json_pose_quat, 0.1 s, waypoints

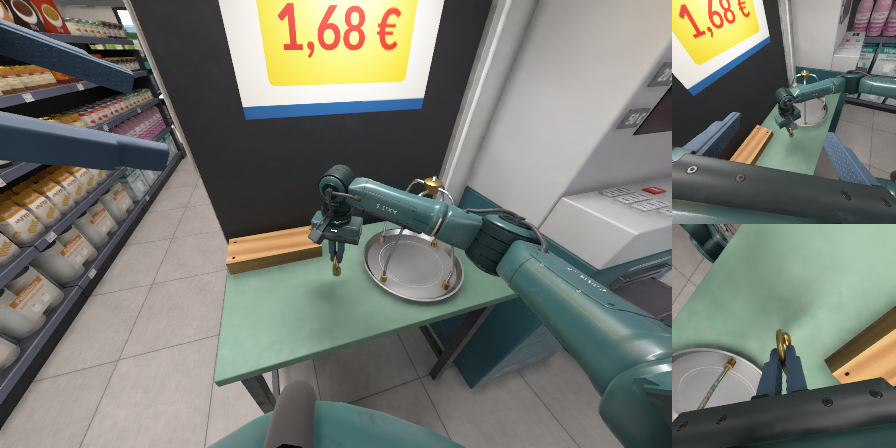R 515 -73 108, 0 0 -100, 40 91 0, 7. L 343 129 487, 57 -69 -45, -82 -46 -34, 110. Base. Camera 115 -12 527, 78 -11 -61, -14 -99 0
{"right": {"position": [0.515, -0.073, 0.108], "rotation": [0.000, 0.207, 0.978, 0.002], "gripper": 0.007}, "left": {"position": [0.343, 0.129, 0.487], "rotation": [0.129, 0.686, -0.504, 0.509], "gripper": 0.110}, "base": [0.000, 0.000, 0.000]}

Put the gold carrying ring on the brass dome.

{"right": {"position": [0.517, -0.085, 0.135], "rotation": [-0.001, 0.208, 0.978, 0.003], "gripper": 0.000}}
